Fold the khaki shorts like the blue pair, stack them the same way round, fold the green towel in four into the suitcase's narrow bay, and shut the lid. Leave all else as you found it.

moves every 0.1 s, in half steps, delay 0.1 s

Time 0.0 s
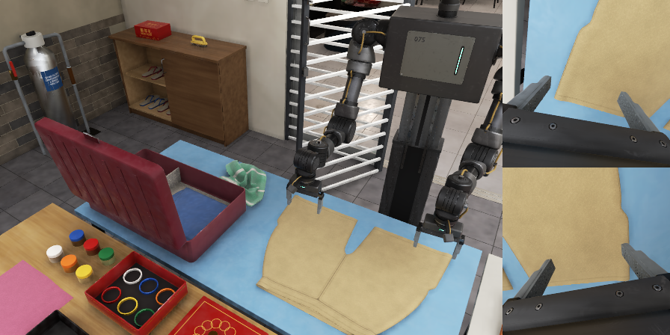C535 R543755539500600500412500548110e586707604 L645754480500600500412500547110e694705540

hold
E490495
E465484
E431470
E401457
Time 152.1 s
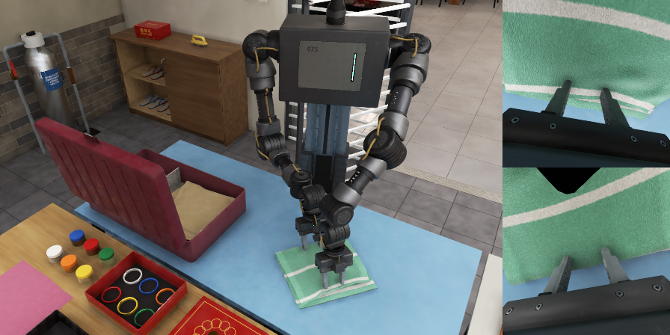C535 R548773506504599488404501473049e514711583 L559773463504599485596500527048e594664501

L501506498
hold
R500504498
hold
hold
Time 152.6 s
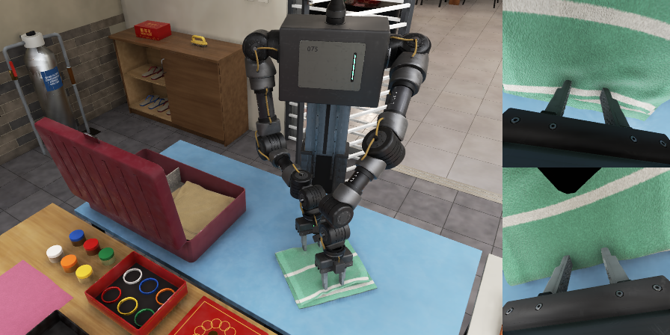C535 R548773506504599488404501473049e514711583 L559773463504599485596500527048e594664501

hold
R500506500
L501506498
R500506500500500500495 L501506498500500500496
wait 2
R500506498
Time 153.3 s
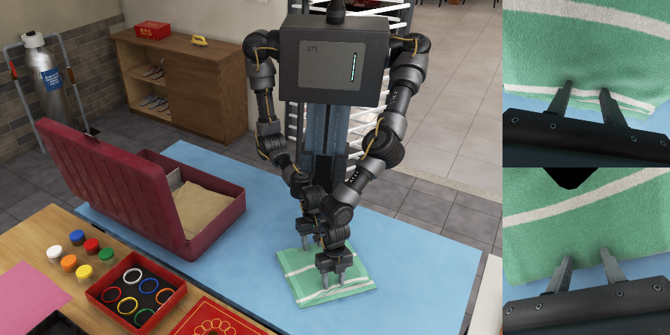C535 R548773506504599488404501473044e514711583 L559774463504599485596500527044e594665501

R500506498500500500495 L500506500500500500494
hold
hold
hold
R500506500500500500495 L502506500500502500495
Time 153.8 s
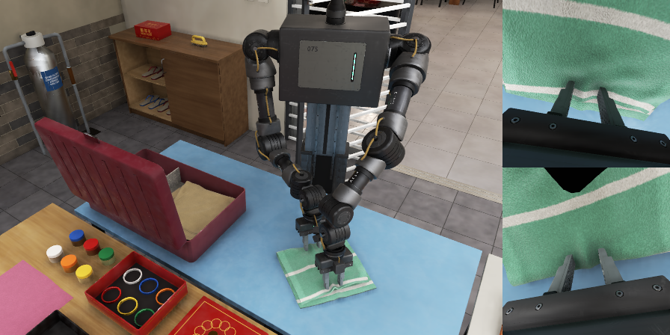C535 R548773505504599488404500473039e514711583 L559774463504599485596500527039e594665501

hold
hold
hold
R500508500502500501494 L502506500500500500495
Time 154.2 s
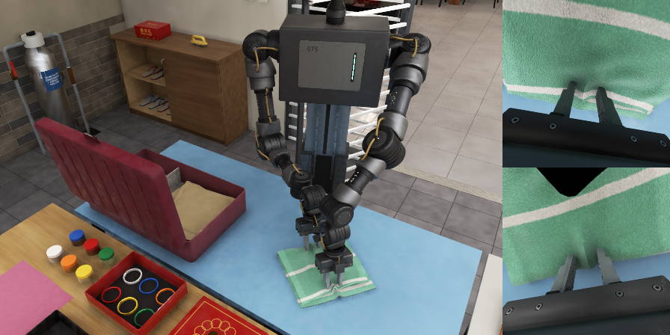C535 R548773505504599488404500473035e514711583 L559774463504599485596500526034e594665501

hold
R498506500
R498506500500500500500
R498506500500500500495 L500506500502500500495
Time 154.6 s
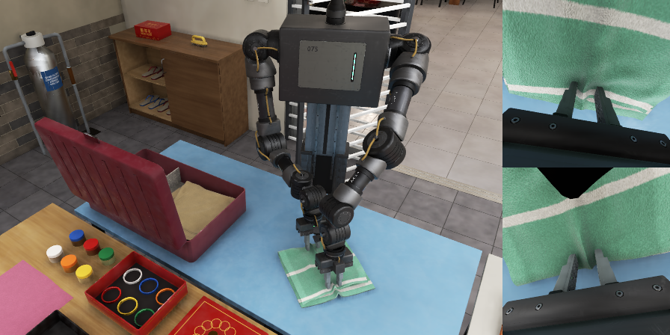C535 R548773505503599488404500473029e514711582 L559774463504599485596501526029e594665501

hold
R498508500
hold
R498506500500500500495 L500506500500500500494
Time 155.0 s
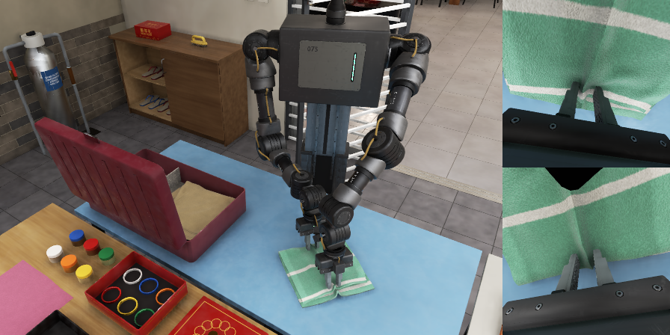C535 R548773505504599488404500473024e514711582 L559774463504599485596500526025e594665501

hold
R498508500
L502506500
R498508500502500500494 L502506500500500500495
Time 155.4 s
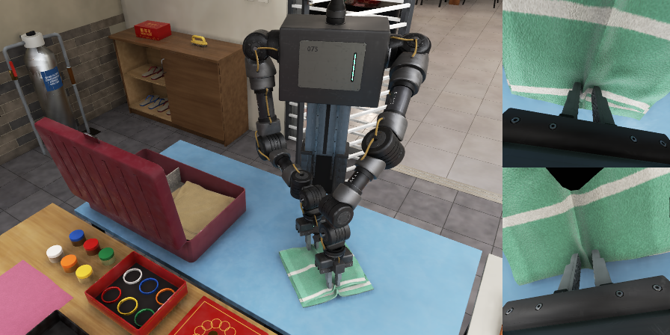C535 R548773505504599488404500473020e514711583 L559774463504599485596500526019e594665501

hold
R500506500
R500506500500500502500
R498508500500500502495 L500508500500500500495
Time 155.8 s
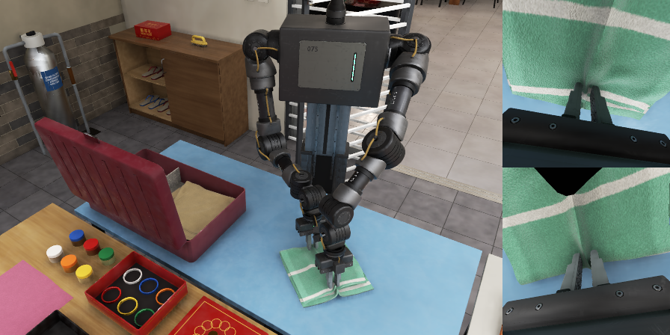C535 R548773505504599488404501473015e514711582 L559774463504599485596500526015e594665501

hold
L502506500
hold
R500506500500500500495 L502506500500500500496
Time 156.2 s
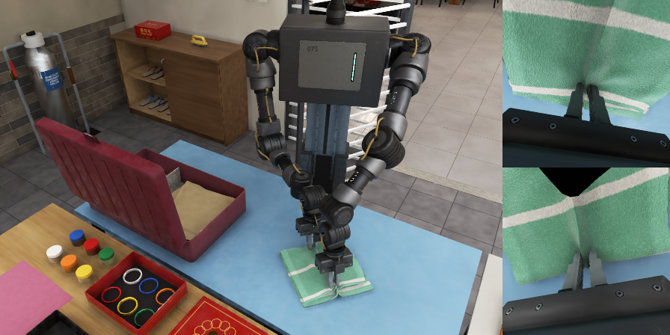C535 R548773505503599488404500473012e514711582 L559774463504599485596500526011e594665501

hold
hold
R500508500
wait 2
R500506500
L502508500
hold
L502506500
hold
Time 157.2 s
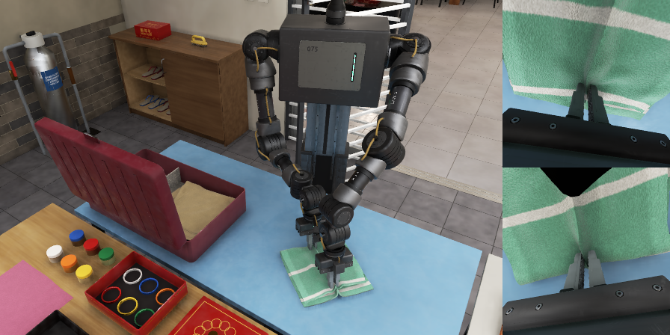C535 R548773505504599488404500473009e514711582 L559774463504599485596500527008e594665501

R500508500
hold
hold
R500506500
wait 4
R500508500
L502508500
hold
R500506500 L502506500
hold
hold
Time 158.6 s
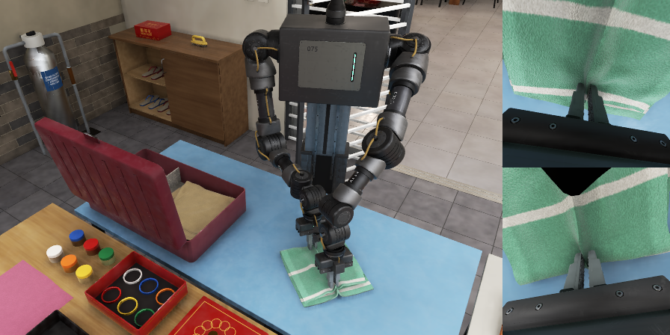C535 R548773505504599488404500473009e514711582 L559774463504599485596500526008e594665501

hold
R500508500
hold
L502508500
R500506500
hold
L502506500
hold
R500508500
hold
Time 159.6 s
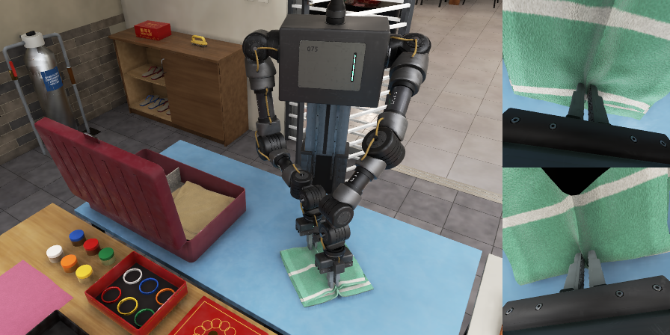C535 R548773505504599488404500473009e514711582 L559774463504599485596500527008e594665501

hold
R500506500 L502508500
hold
hold
L502506500
R500508500
hold
hold
R500506500
hold
L502508500
hold
R500508500 L502506500
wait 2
R500506500
hold
L502508500
hold
L502506500
R500508500
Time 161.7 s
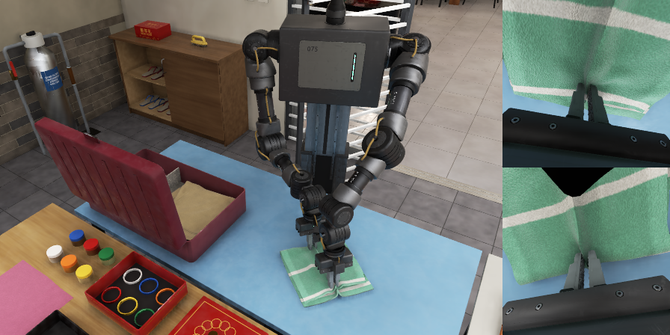C535 R548773505504599488404500473009e514711582 L559774463504599485596500527008e594665501

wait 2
R500494500500500500500 L502492500500500498500
R498478500498500499500 L502476500498500499500
R500460498491500498500 L502458500495500497500
R500444500487500497500 L502444500493500498500
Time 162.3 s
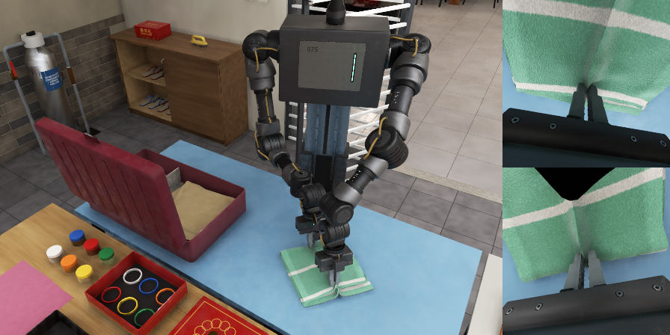C535 R548769505504599485404500473009e513712584 L559769463505598483596500527007e597661498

R500436502483500496500 L500436500491500498500
R499434502483500496500 L500434500489500498500
R500436500483500496500 L500434500489500497500
R500436498483500496500 L500436498489500497500
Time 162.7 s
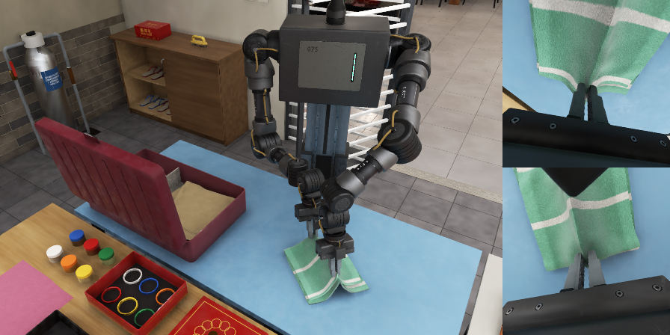C535 R548756505507596474404500473009e508713588 L559756463506597476596500526007e602651492

R500438498485502496500 L498436499486502495500
R500438498485502496500 L497436497485502496500
R501434496485504496500 L495434497483502496500
R501436498487502497500 L495436497483502496500e488456493
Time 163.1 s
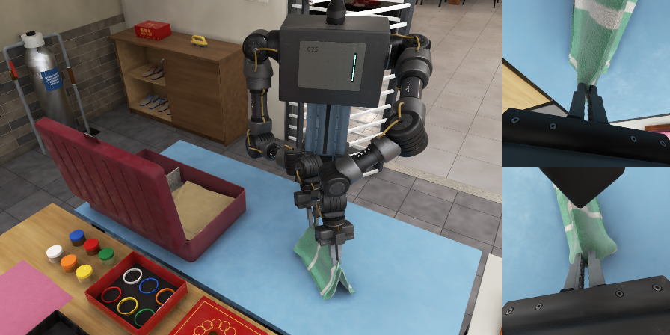C535 R548743505510592463403500475009e503713589 L559743462509594466597500525007e603643489

R501436496487502497500 L493436498482504494500
R499436496487504497500 L493438496484504494500
R497436497485504496500 L491438496485504496500
R495438497485504496500 L489436497483504496500e476452502
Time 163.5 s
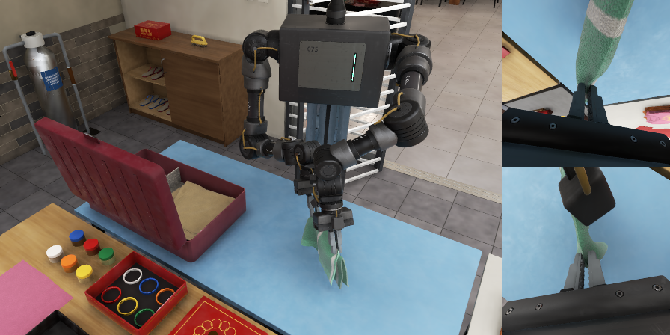C535 R547729504511588454403500477009e497712585 L557730462511589455597500523007e600634488

R493438496485504497500 L486436495483504496500e465442507
R491438496485504497500 L484438494483504496500e459436510
R489442497485504497500 L482444494485504497500e460440514
R491450496487504497500 L485450496487504497500e468454512
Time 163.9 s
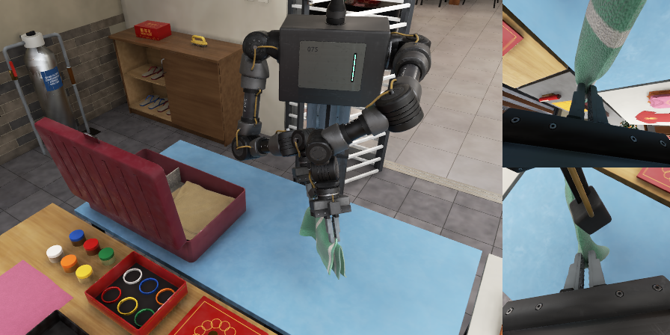C535 R546717503511582444402500480009e489710580 L554717461511582444598500520007e592622490

R493462496491504498500 L489462497489502497500e474470512
R495476497494502499500 L491474498493502498500e485484508
R498488499 L496488499
hold
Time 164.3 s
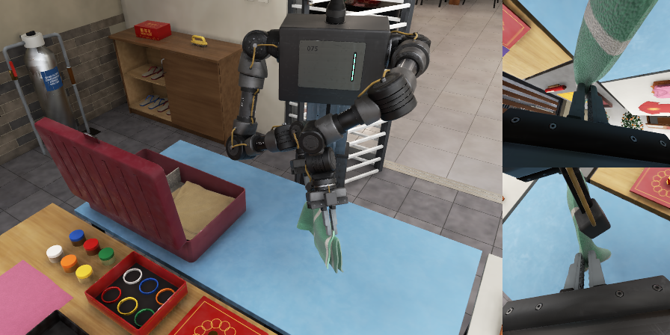C535 R544711503511579440402500481009e486708577 L552711460511579440598500518007e589618491

hold
L500500500498500500500
R500500500500502498500
hold
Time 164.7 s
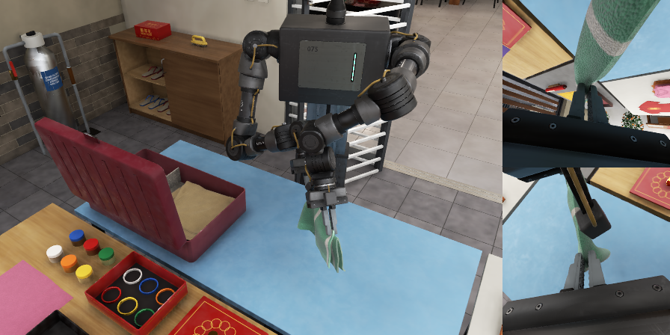C535 R545711503511579440402500482009e486708577 L552711460511579439598500518007e589618491

hold
hold
hold
hold
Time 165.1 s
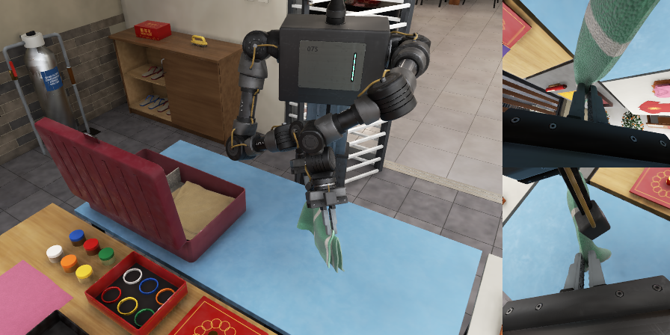C535 R545711503511579440402500482009e486708577 L552711460511579439598500518007e589618491

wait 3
B500500497
B499500492
B498500486
R499498502 B498500480
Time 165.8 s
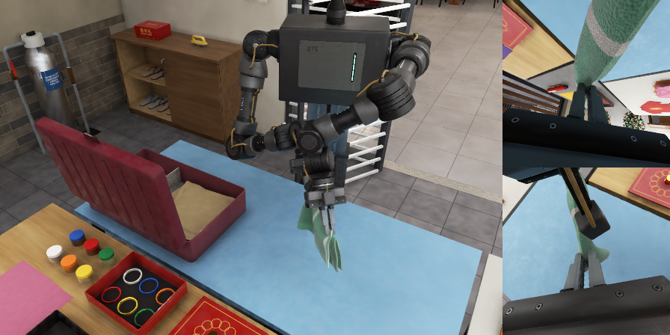C535 R542711503510579440401500484009e485708579 L549711461510579439599500516006e586618491

B497500475
B496500469
R498500501 L498500501 B495500464
B495500460
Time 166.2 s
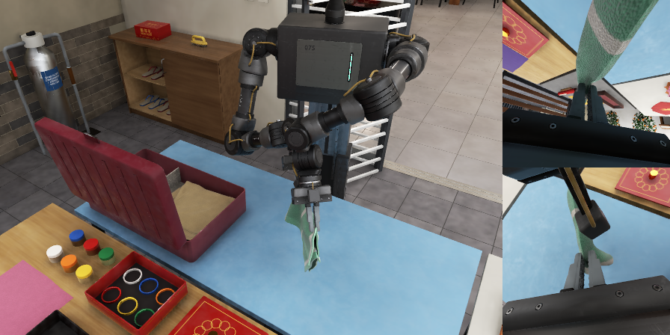C535 R532711509504579439400500495008e484708589 L534711466503579438600500506006e576618492

B494500455
B493500449
B493500444
R499498503 L499498503 B493500440
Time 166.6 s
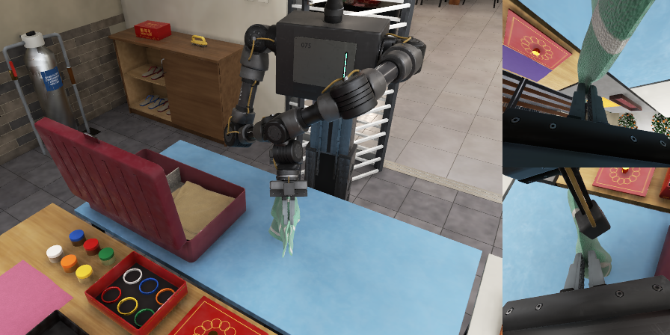C535 R520711518495579439400500508008e482708605 L516711475495579439600500492006e560618496

B492501435
R498500501 B491501431
B491501429
B491501426
